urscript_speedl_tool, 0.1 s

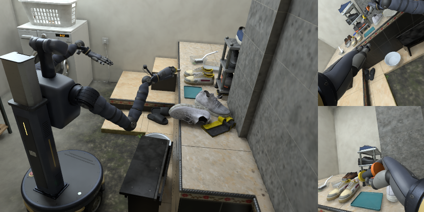R 134 672 1565, 56 31 77, 68 -70 -21, 11, tips 17 32 124, 23 65 126, 6 53 124, -10 43 56, -22 41 51. L -423 747 1722, 20 98 -1, -98 20 5, 30, tips 56 -104 74, 27 -144 97, 4 -153 102, -18 -145 97, -40 -123 85. Base. Camera 1564, 3 53 85, 100 -6 0

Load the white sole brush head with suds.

speedl(in_tool([0.000, 0.000, 0.000, 0.00, 0.00, 0.00]), a=5) # right
rq_move(255) # right
set_thumb([-0.015, 0.001, 0.005]) # right
set_index([0.000, 0.000, 0.000]) # right
set_middle([0.000, 0.000, 0.000]) # right
set_ring([0.000, 0.000, 0.000]) # right
set_little([0.000, 0.000, 0.000]) # right
speedl(in_tool([0.000, 0.000, 0.000, 0.00, 0.00, 0.00]), a=5) # left
rq_move(176) # left
set_thumb([0.000, 0.000, 0.000]) # left
set_index([0.000, 0.000, 0.000]) # left
set_middle([0.000, 0.000, 0.000]) # left
set_ring([0.000, 0.000, 0.000]) # left
set_little([0.000, 0.000, 0.000]) # left
set_base([-0.018, 0.000, 0.06])
